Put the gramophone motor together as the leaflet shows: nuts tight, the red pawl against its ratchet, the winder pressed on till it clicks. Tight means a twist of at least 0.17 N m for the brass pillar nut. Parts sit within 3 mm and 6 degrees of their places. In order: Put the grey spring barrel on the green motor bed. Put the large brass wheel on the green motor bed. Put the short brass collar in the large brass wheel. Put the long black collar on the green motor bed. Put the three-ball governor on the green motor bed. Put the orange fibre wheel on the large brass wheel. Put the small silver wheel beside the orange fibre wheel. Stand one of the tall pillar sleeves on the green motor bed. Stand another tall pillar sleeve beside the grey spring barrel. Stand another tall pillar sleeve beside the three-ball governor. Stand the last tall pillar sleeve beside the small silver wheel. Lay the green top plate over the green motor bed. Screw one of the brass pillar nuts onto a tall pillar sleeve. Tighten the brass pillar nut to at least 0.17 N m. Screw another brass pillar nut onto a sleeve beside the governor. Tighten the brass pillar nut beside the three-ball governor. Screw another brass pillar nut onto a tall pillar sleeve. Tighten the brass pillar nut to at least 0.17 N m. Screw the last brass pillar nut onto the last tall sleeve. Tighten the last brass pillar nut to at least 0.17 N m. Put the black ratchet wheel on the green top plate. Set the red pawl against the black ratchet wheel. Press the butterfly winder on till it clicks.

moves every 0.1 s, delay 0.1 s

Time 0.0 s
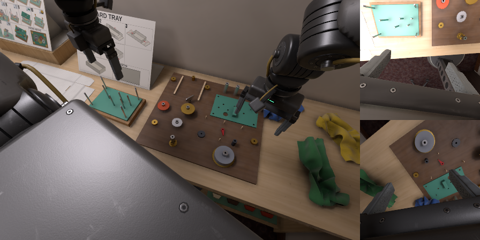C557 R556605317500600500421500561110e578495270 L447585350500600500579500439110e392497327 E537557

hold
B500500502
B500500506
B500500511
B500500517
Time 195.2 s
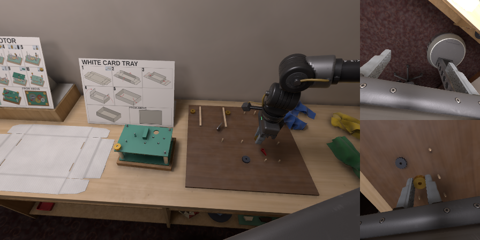C548 R571637347500600500515500599022e622544325 L373587256500600500596500528110e359499198 E483548

R446490506500477501500
R445490506500476501500
R445490506500476500500
R444490507500476500500
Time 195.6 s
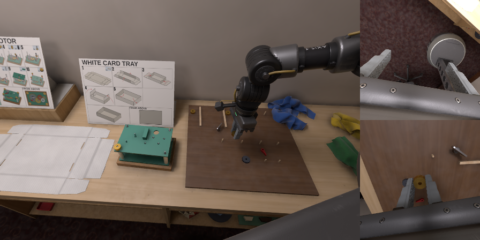C548 R548633350500600499481501598022e602541337 L373587256500600500596500528110e359499198 E483548

R444491507500476500500
R444492506500476500500e447490516
R445492506500476501500e447490512
R444492506500476501500
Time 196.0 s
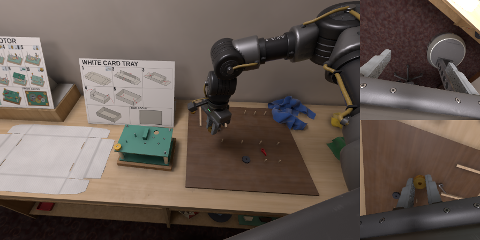C548 R526630353500600499449501586022e580537344 L373587256500600500596500528110e359499198 E483548

R444493507500476500500
R445495507501477500500
R446497506501477501500
R451499505500479501500
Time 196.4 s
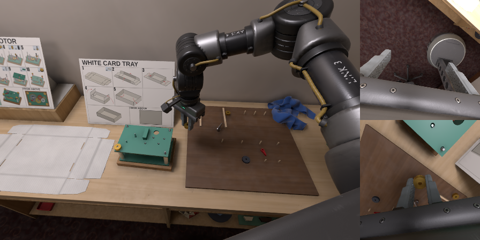C548 R503628356500600499423501564022e558536346 L373587256500600500596500528110e359499198 E483548

R461500504500483500500
R474503503500488500500
R487506502
R497507501
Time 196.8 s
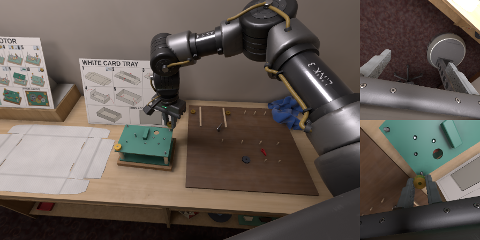C548 R491629357501600499413501549022e546536345 L373587256500600500596500528110e359499198 E483548

hold
hold
hold
hold
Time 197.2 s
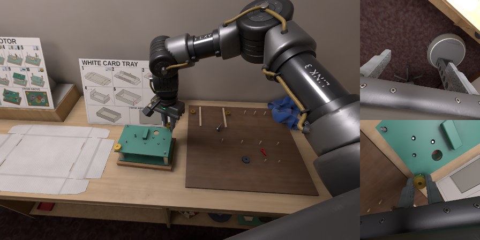C548 R491630358500600499413501549022e545537345 L373587256500600500596500528110e359499198 E483548

hold
R501500500
R501501501
R501503501
R500505500
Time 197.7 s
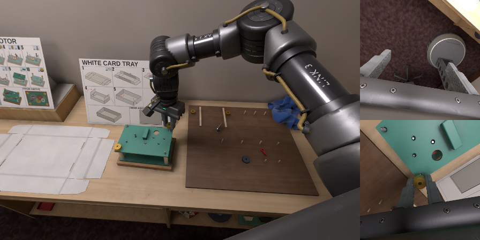C548 R491631358500600499413501550022e545538345 L373587256500600500596500528110e359499198 E483548

R500506499
R500506500501500501500
R500504500
R500503500
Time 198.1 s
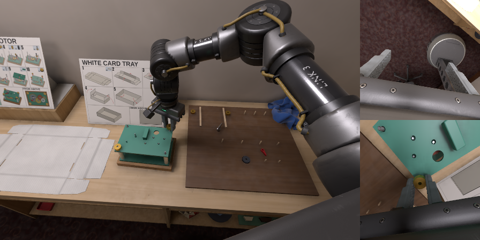C548 R491633358500600500413500550022e546539346 L373587256500600500596500528110e359499198 E483548

R501503500
R500503500
R500504500
R500504500
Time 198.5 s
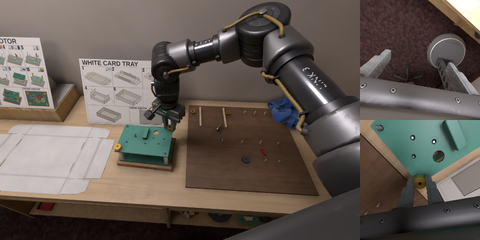C548 R491634358500600500413500550022e545540346 L373587256500600500596500528110e359499198 E483548

R501503500
R500502500
R500500500
hold
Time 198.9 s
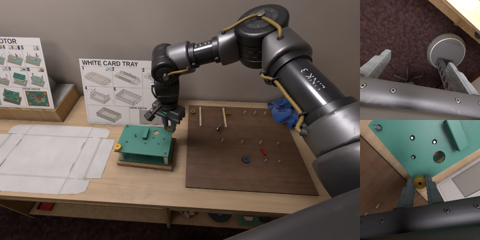C548 R491635358500600500413500550022e545541346 L373587256500600500596500528110e359499198 E483548

hold
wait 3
R500500500500523500500
R500500500500546500500
R500500500500557500500e499502500
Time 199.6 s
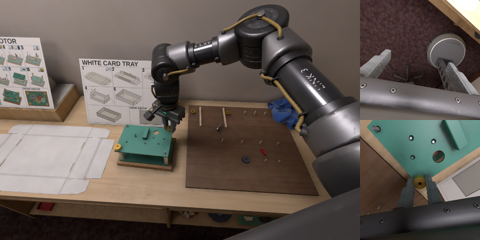C548 R491635358500600500425500566022e546543346 L373587256500600500596500528110e359499198 E483548

R500500500500558500500
R500500500500558500500e500499500
R500500500499559500500e501498500
R500500500499559500500e497497499
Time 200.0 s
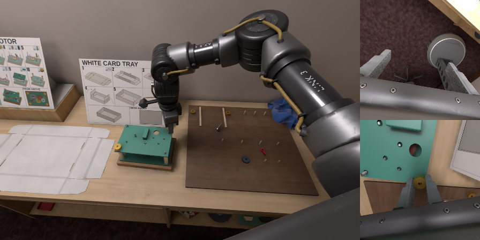C548 R491636358500600500497500600022e546542346 L373587256500600500596500528110e359499198 E483548

R500500500500558500500
R500500500500558500500e500500500
R500500500499558500500
R500500500500558500500e497498499
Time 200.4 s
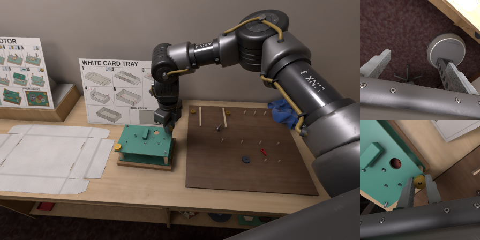C548 R491636357500600500571500570022e546543346 L373587256500600500596500528110e359499198 E483548

R500500500500559500500
R500500500500559500500e500499500
R500500500499558500500e499501500
R500500500499558500500e497495499
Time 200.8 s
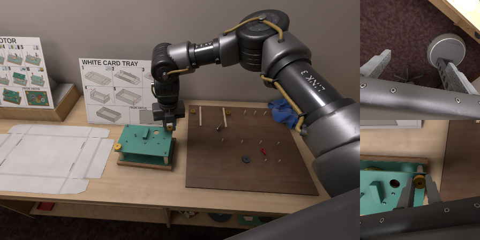C548 R491636357500600500600500495022e546543346 L373587256500600500596500528110e359499198 E483548

R500500500500559500500
R500500500500559499500e500499500
R500500500500558500500e500501500
R500500500500558500500e500500500
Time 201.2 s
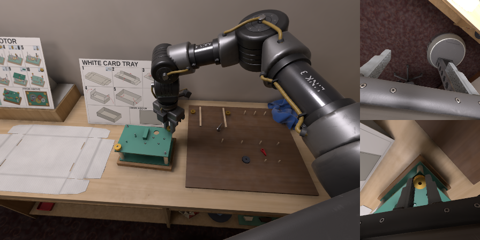C548 R491636357500600500564500423022e546543346 L373587256500600500596500528110e359499198 E483548

R500500500499558500500e500500500
R500500500499558500500e500500500
R500500500499559499500e499500500
R501500500499559499500e500499500
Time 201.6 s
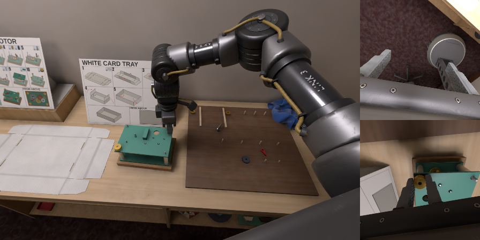C548 R491636358500600500487500401022e546543346 L373587256500600500596500528110e359499198 E483548

R501500500499558500500e501499500
R500500500500559500500
R500500500499554500500
R500500500499535500500
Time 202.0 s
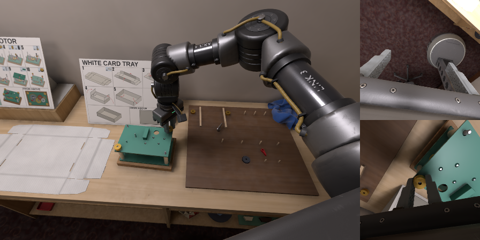C548 R491636358500600500418500443022e546545346 L373587256500600500596500528110e359499198 E483548

R500500500500514500500
R500500500500503500500
hold
hold
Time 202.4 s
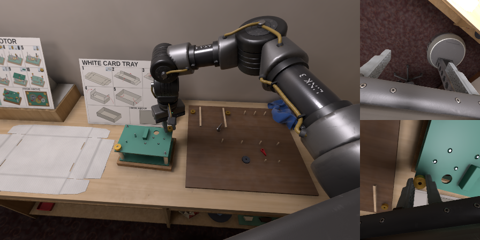C548 R491636358500600499408500462022e547546346 L373587256500600500596500528110e359499198 E483548

R500500500500500500510
hold
hold
hold
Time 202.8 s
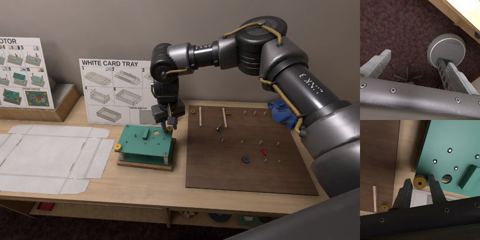C548 R491636358500600499408500462032e546546346 L373587256500600500596500528110e359499198 E483548

R501500500500487500500
R501500500500465500500e498490499
R500500500500447500500
R499500500500441500500
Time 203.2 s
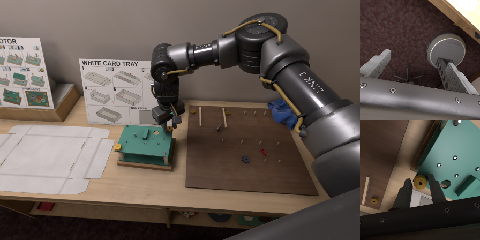C548 R491636358500600500432500427032e545543346 L373587256500600500596500528110e359499198 E483548

R500500499500440500500e497486498
R500500499500439500500
R500499500500440500500
R500500500500440500500e495484496
